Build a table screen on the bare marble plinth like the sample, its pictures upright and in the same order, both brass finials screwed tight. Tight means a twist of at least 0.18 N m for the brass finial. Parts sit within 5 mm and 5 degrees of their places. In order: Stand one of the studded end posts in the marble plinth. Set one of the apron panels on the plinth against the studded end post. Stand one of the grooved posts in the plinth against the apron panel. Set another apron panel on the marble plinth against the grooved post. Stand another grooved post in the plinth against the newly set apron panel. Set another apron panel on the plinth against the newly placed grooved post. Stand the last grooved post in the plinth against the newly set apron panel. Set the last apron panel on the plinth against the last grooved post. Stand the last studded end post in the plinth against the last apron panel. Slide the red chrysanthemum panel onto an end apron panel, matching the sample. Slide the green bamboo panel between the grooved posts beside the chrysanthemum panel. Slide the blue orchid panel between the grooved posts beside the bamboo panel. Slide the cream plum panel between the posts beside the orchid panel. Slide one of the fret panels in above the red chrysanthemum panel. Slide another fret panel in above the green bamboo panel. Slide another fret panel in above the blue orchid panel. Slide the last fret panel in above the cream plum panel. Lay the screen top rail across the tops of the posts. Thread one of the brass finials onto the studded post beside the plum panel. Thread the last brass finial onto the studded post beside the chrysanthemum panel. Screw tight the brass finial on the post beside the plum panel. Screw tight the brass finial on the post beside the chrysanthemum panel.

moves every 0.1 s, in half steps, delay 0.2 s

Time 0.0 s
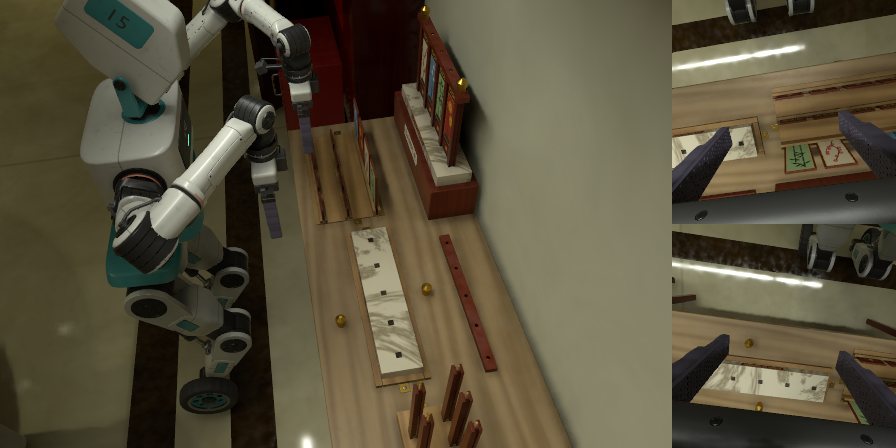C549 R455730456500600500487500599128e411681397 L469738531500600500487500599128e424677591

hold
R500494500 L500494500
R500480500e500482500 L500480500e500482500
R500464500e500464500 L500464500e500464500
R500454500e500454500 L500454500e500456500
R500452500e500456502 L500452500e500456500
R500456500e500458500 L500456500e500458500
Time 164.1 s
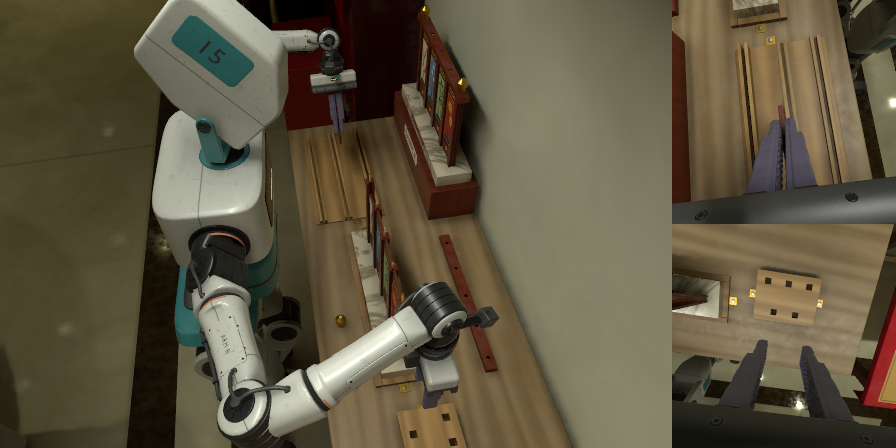C549 R527738354500600500514500401040e462695327 L490774571506590458401500485005e411712595

L521440412
L521440412
L521440412
L521440410
L523442413
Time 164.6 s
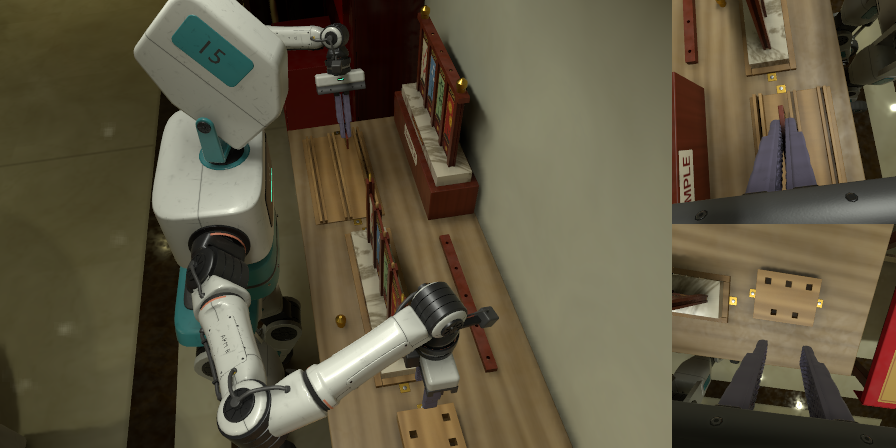C549 R527738354500600500514500401040e462695327 L495757547506590457401500485005e420709596

L523440413
L521440412e570466492
L521440410e573460488
L523446411e574456482
L524456407
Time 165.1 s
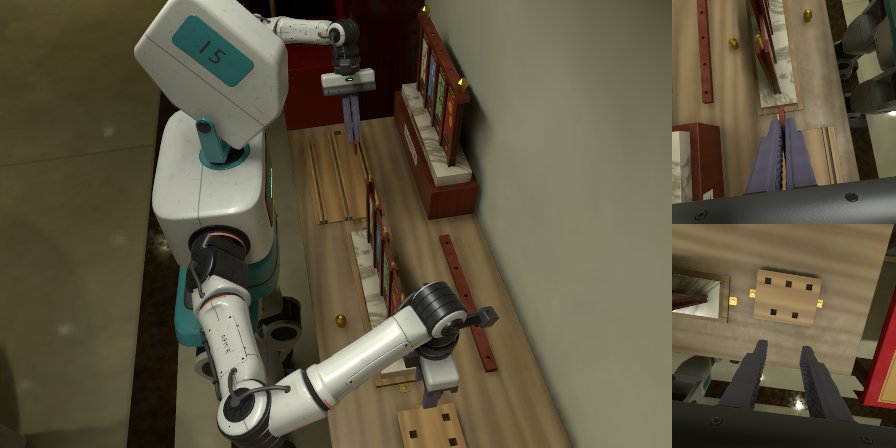C549 R527738354500600500514500401040e462695327 L501741523506590457401500485005e439701595

L527468401
L530484398
L529496402498500498500
L526504409e567470455
L520508428
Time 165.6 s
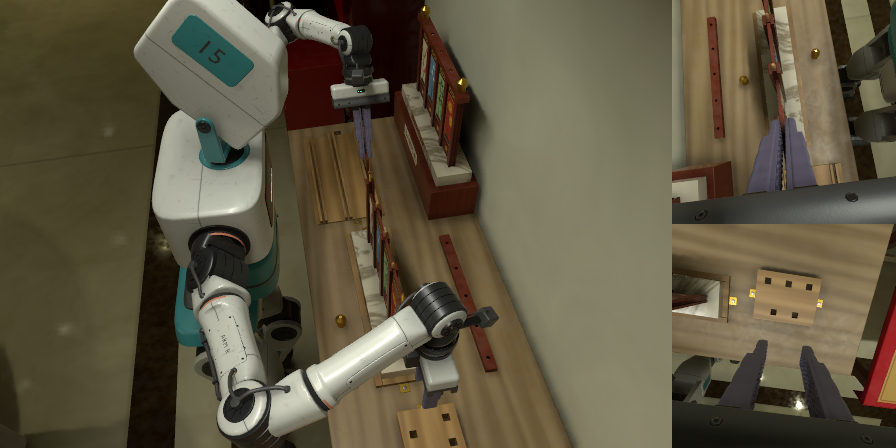C549 R527738354500600500514500401040e462695327 L508734496506590457401500486005e462691585

L514514456
L508514479
hold
L500502500
hold
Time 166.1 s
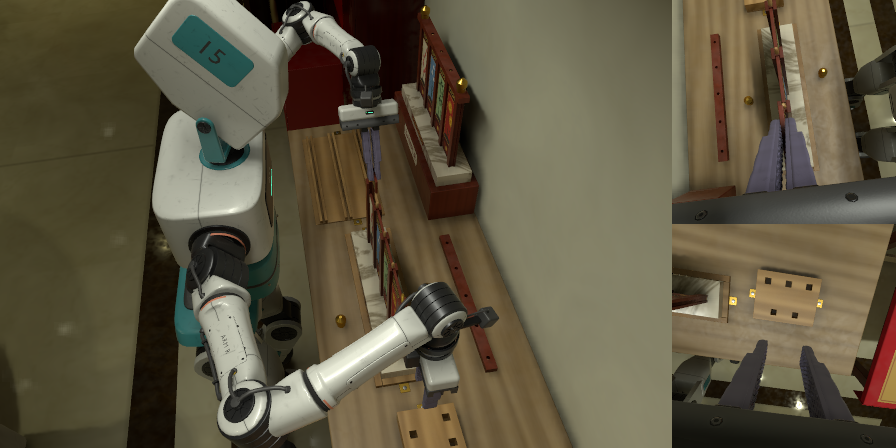C549 R527738354500600500514500401040e462695327 L511736485507590457401500485005e470688579

hold
L499510494
L500522488
L500530490
L500532498
L500526502
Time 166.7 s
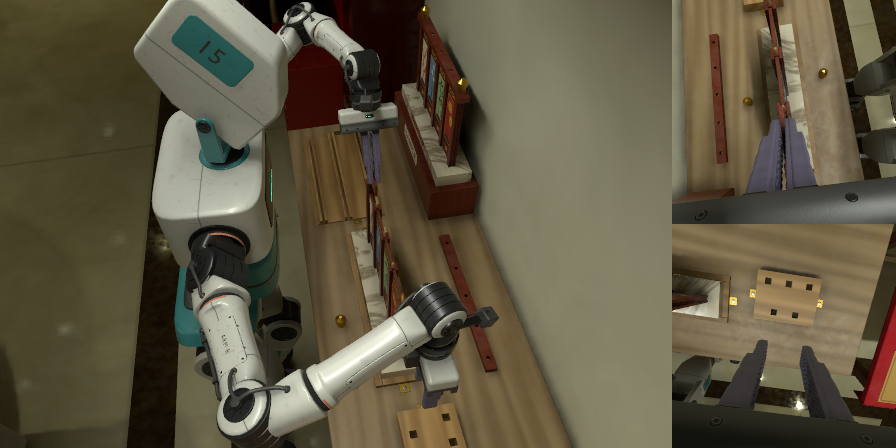C549 R527738354500600500514500401040e462695327 L511739483507590457401501485005e471689578

L500516502
L500510500
L500508500
L500506500
hold
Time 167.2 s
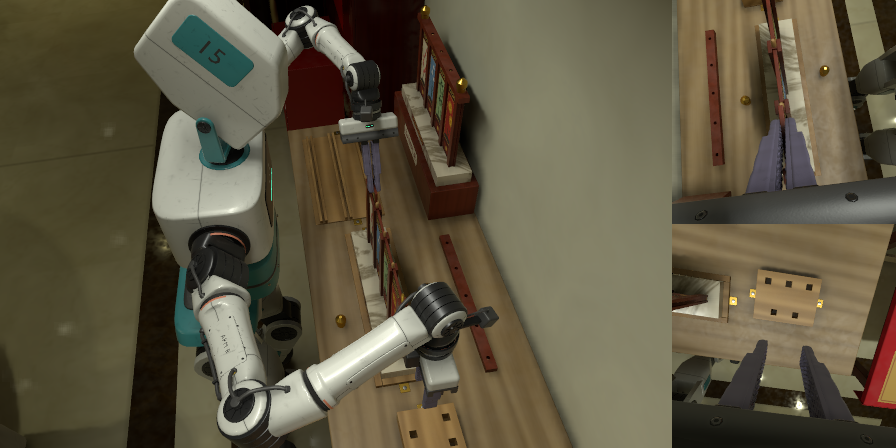C549 R527738354500600500514500401040e462695327 L511745483507590457401500485005e472691579

hold
hold
L500510500
L500520500
L500532500
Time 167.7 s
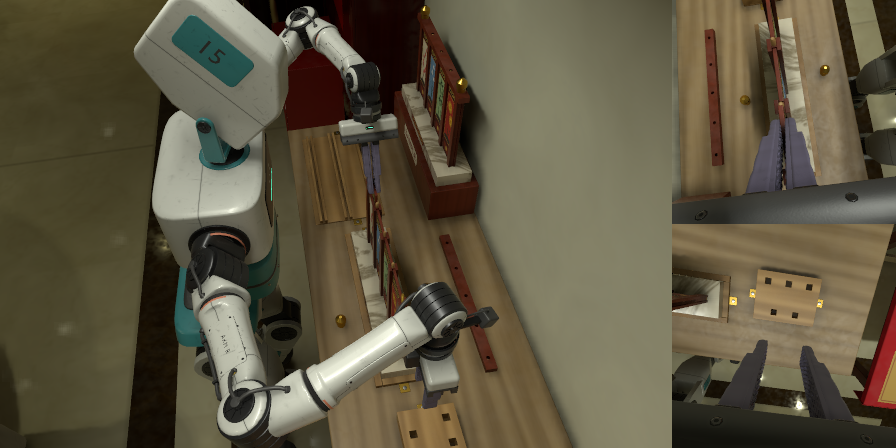C549 R527738354500600500514500401040e462695327 L511746483507590457401501485005e472692579

L500538500
L500532500
L500522500
hold
hold
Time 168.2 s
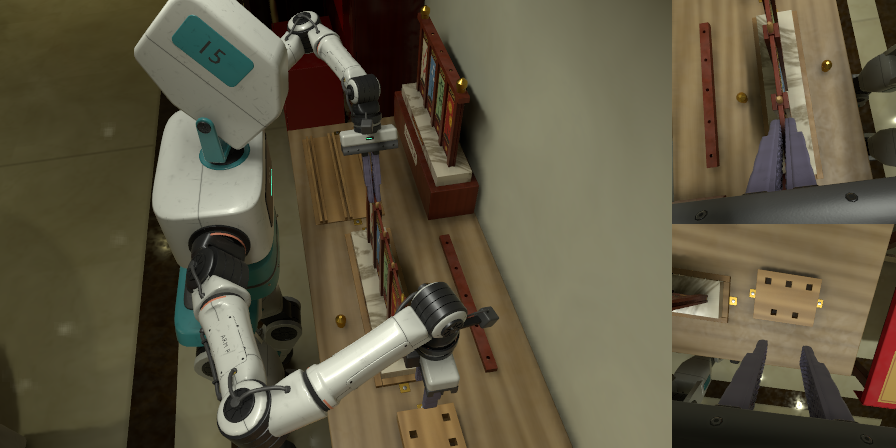C549 R527738354500600500514500401040e462695327 L511754483507590457401500485005e472695579

L500502500
hold
L500500500500500500517
hold
hold
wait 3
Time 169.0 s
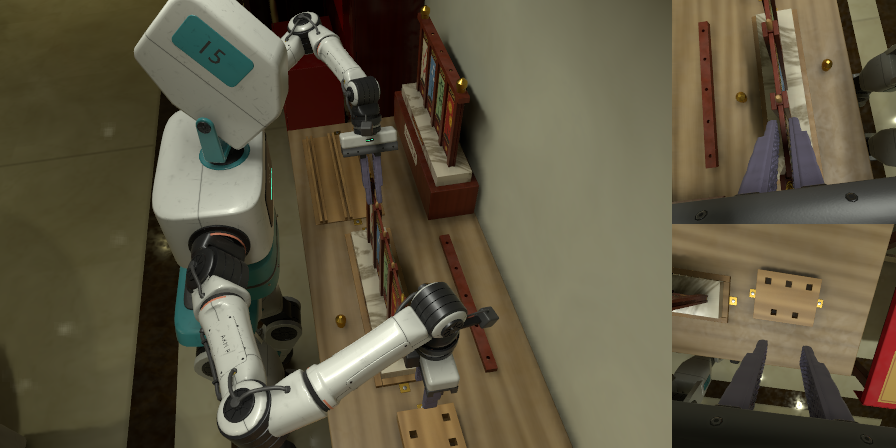C549 R527738354500600500514500401040e462695327 L511755483507590457401501485022e472695579

L500498500
L500488500
L500474502e496482497
L501452508502498500500
L499436518506496503500
L498442538515488507500
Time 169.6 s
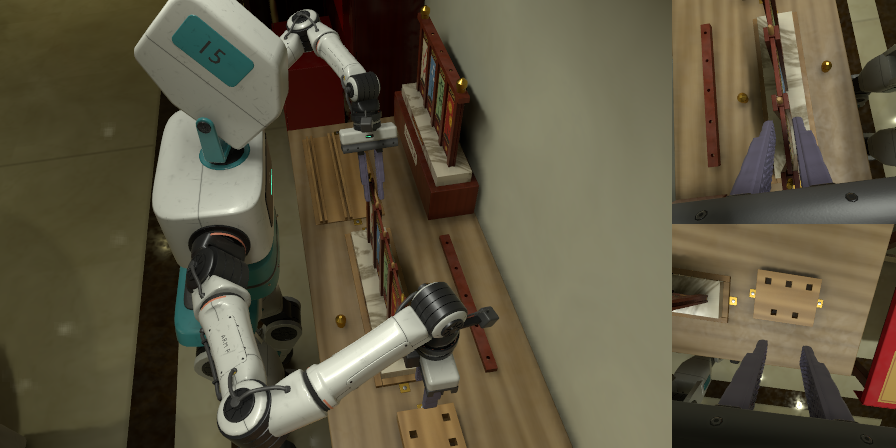C549 R527738354500600500514500401040e462695327 L511749484507590457401501485022e471692579

L497456554523480508500
L495462564527478509500
L494464568527476511500
L494466570527476511500e490464490
L494468570529476511500e492464488
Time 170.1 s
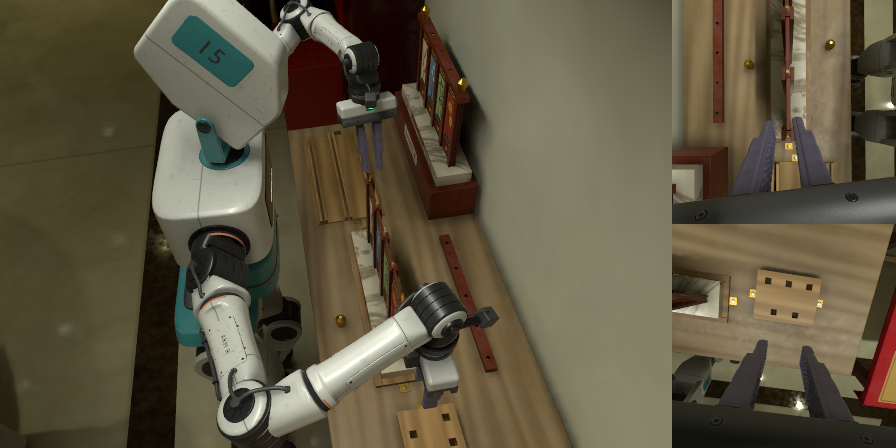C549 R527738354500600500514500401040e462695327 L510736498506597477405498468022e469683578

L494466570529478511500e494468489
L494470572527476509500
L494484584517472505500
L493500598508468503500
L492514606502464502500
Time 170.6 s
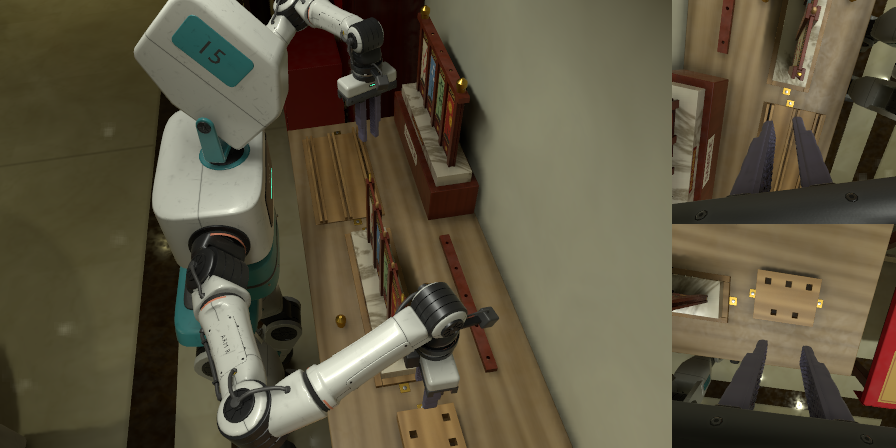C549 R527738354500600501514500401040e462695327 L509728516501600499414500449022e466677576

L492522604500464500500
L494524594500468500500e445534537
L494520584502470500500e451526528
L495514562502478500500
L498510538502488500500
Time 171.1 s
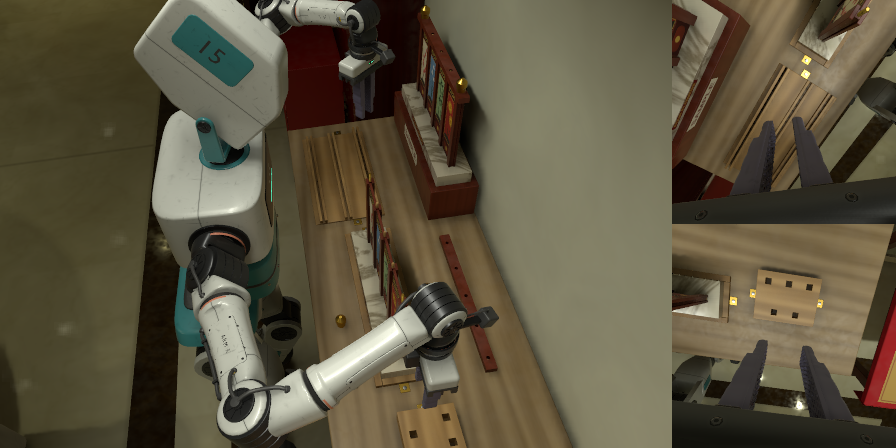C549 R527738354500600501514501401040e461695327 L507733545500600500437500423022e450687589

L499504516
L499500504502498500500
hold
hold
B500500501
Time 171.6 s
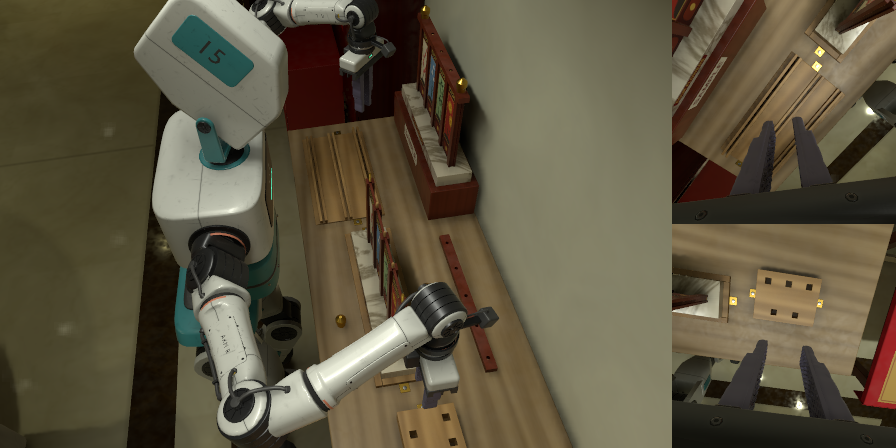C549 R527738354500600500514500401040e462695327 L507734551499600501442500419022e448689590

B500500511
B500500528
R502500502 B500500545
L499502504 B500500552
B500500548
R500500500 B500500534
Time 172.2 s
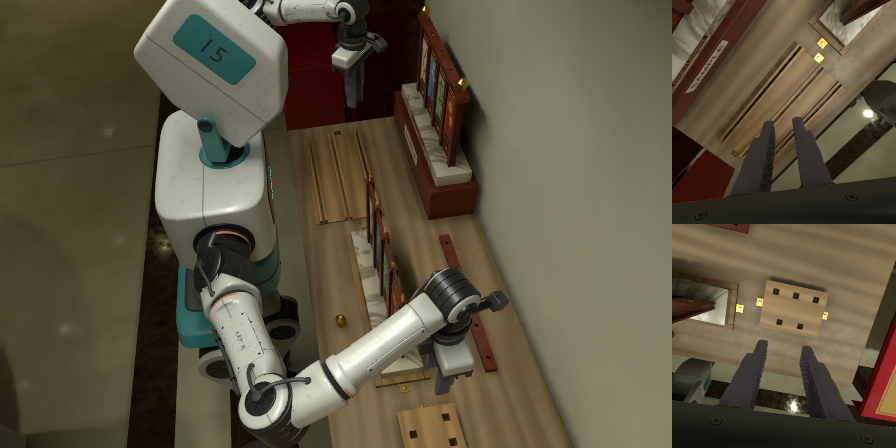C549 R537738365500600501524501403040e477695333 L497734559499600501450500414022e432689593

B500500515
R499500496 L503498496
L503498496500500500500
hold
hold
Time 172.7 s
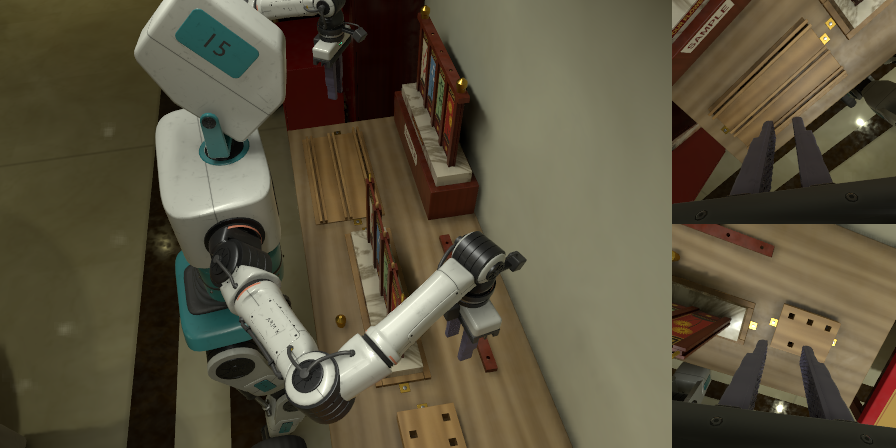C549 R544738375500600500532500405040e484695337 L489734565499600501457500410022e424689594

hold
hold
R503504509500496500510
R505508519500490500500
R510514534500482500500
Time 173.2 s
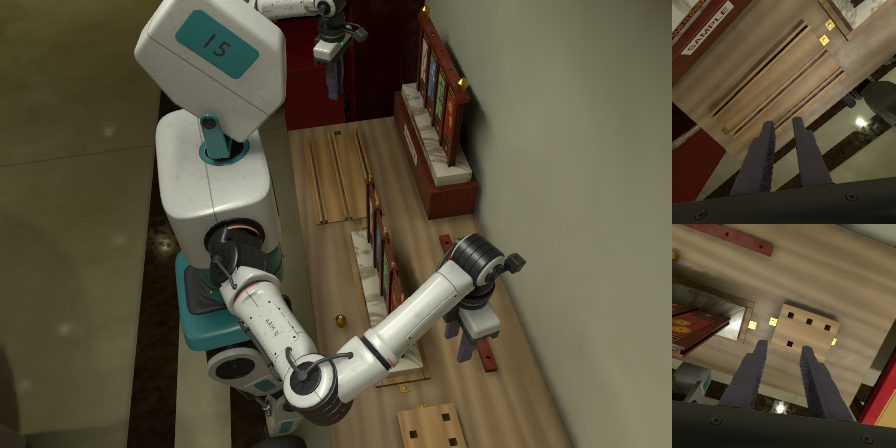C549 R544738376500600501533501406040e484695337 L489734565500600501457500410022e424689594

R516520549500474500500
R520526562500468500500
R523530569500466500500
R523530569500464500500
R523528569500464498500
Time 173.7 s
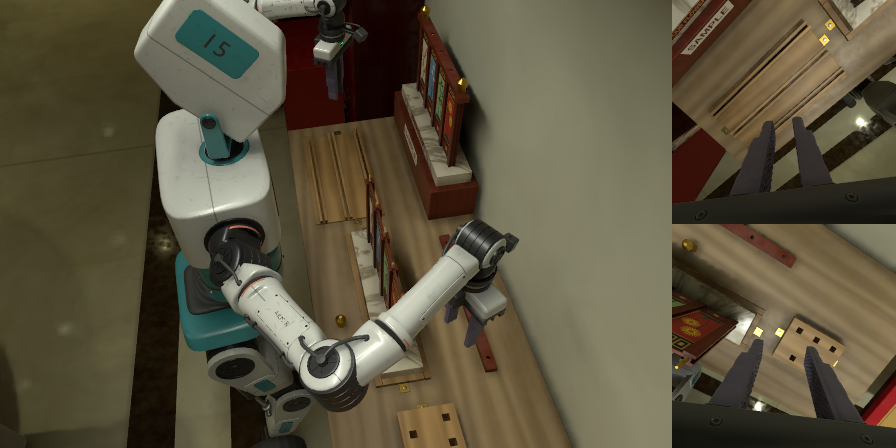C549 R548743388500600500552500415050e490693341 L489734565500600501457500410022e424689594

R522528571502464498500
R520530570502464500500e537490543
R521530568500464500500e537492545
R523528569500464498500e538496549
R522528571502464498500e538500551
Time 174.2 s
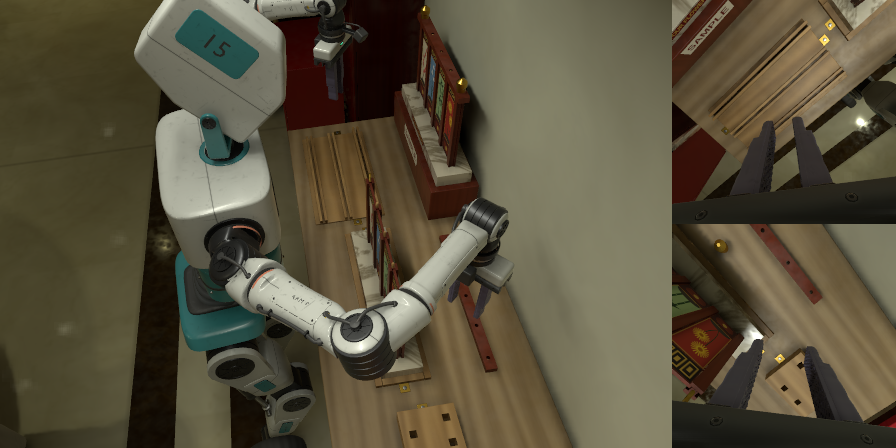C549 R555752409499600500580500440050e503690355 L489734565500600501457500410022e424689594

R522530571502464500500
R523530569500464500500
R521530568500464498500
R522528571500464498500
R523528569500466498500
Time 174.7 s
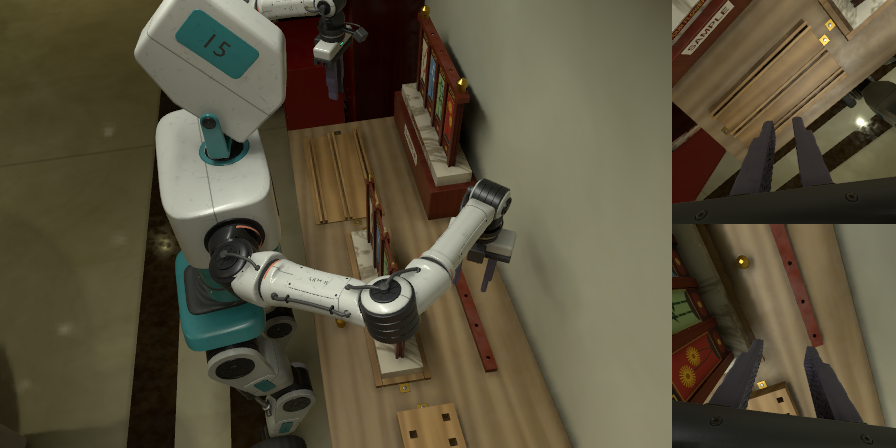C549 R561760428499600500596500471050e514691370 L489734565500600501457500410022e424689594

R522530571502466500500
R521530568502464500500
R520528562500466498500
R519522556500472498500
R513516541500480498500
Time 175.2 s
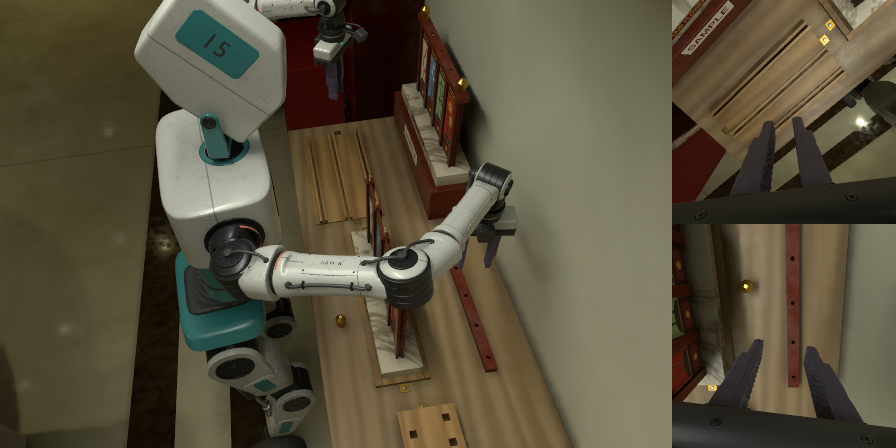C549 R566768445499600500600501501050e520694385 L489734565500600501457500410022e424689594

R508510524500488498500
R504506511500494498500
hold
hold
hold
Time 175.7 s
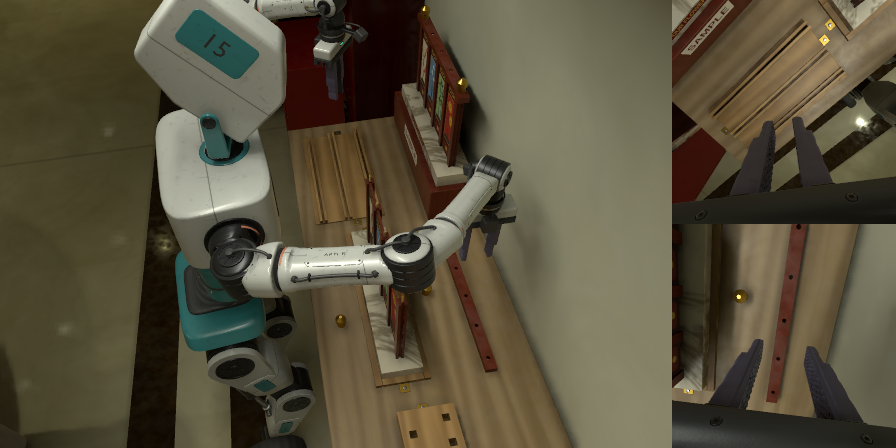C549 R569771453500600500599500515050e522697395 L489734565500600501457500410022e424689594

hold
hold
R500498498
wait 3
R500510500
R500524500
R500546500
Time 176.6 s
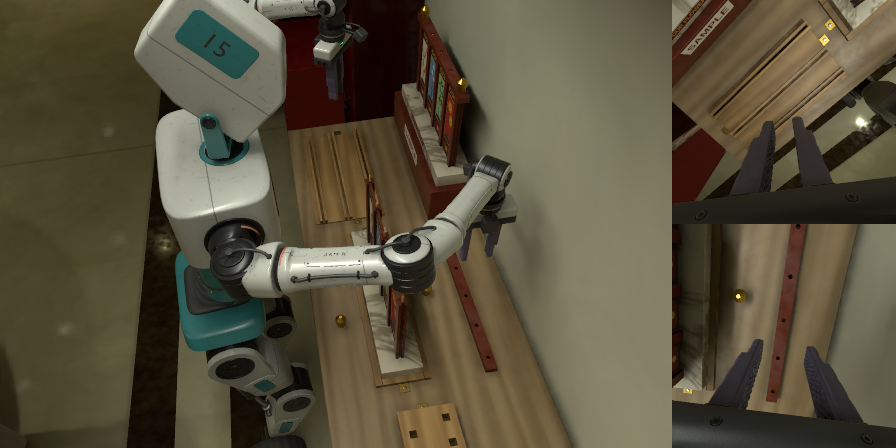C549 R569771452501600500599500515050e522697394 L489734565500600500457500410022e424689594

R500566500
R500584500e503534505
R502592502502500500500e504540511
R502596502e506546515
R500594500
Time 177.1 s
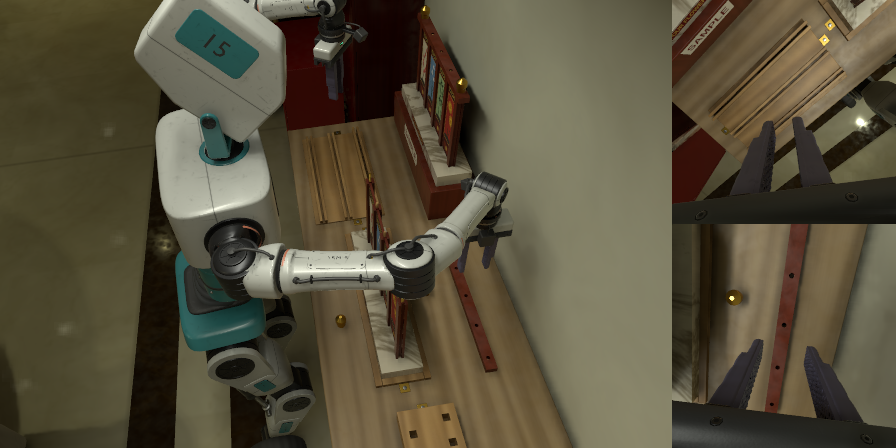C549 R569787452500600500599500515050e523706396 L489734565500600501457500410022e424689594

R500582500500500500500
R500570500
R500560502
R500554500
R500540498
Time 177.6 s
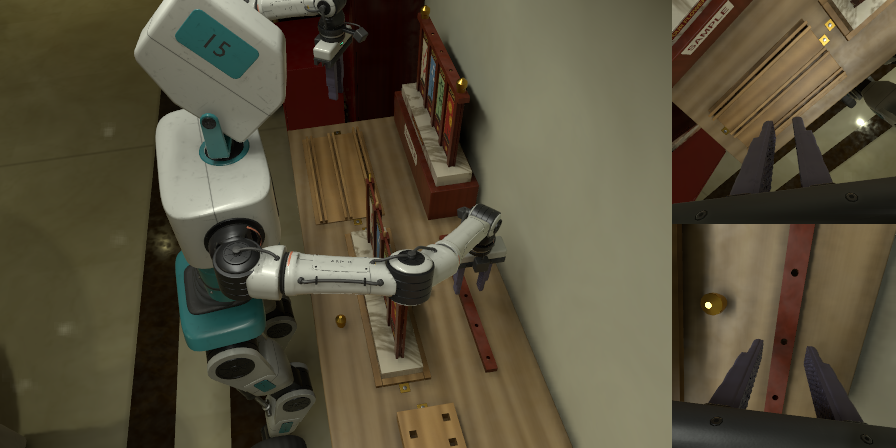C549 R569810453499600500599501514050e523718400 L489734565500600501457500410022e424689594

R500528500
R500514502
hold
hold
hold
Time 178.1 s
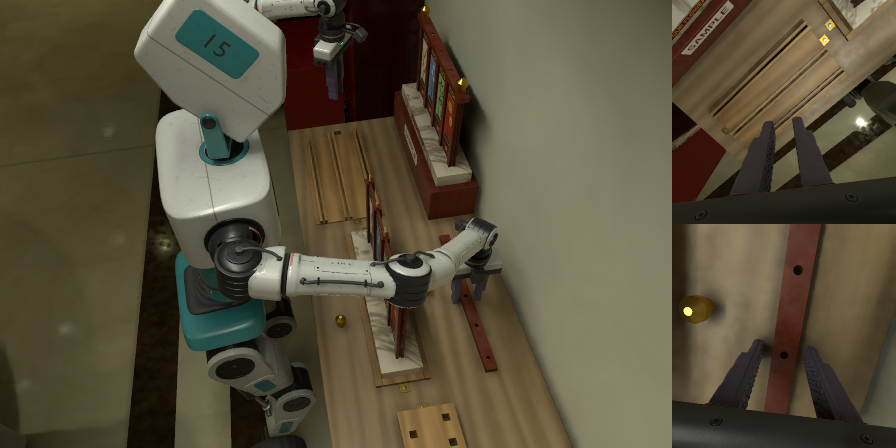C549 R569818453499600500599501515050e522722402 L489734565500600501457500410022e424689594

R500500500500500500460
R500500500500500500460
R500500500500500500460
hold
R500500500500500500463
hold
R500492500
